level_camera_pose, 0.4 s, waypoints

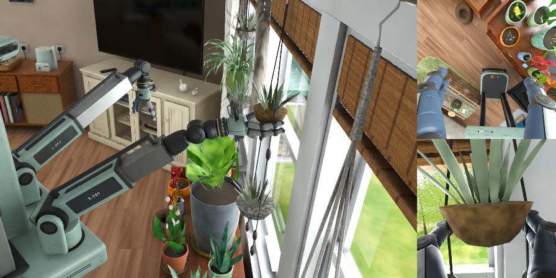R 220 488 1029, 98 -21 1, 1 0 -100, 95, tips 0 -57 146, 12 53 146, -12 58 147. L -291 804 1697, 0 100 0, 72 0 -70, 126, tips 0 75 145, 12 -74 147, -12 -74 147. Camera 1258, 2 48 88, 100 -3 0
R555622507598479501501500400095t500500500i500500500m500500500 L427701674500600500572500430126t500500500i500500500m500500500

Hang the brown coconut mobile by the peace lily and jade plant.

R556620517599487501501500400081t500532500i500473500m500475502
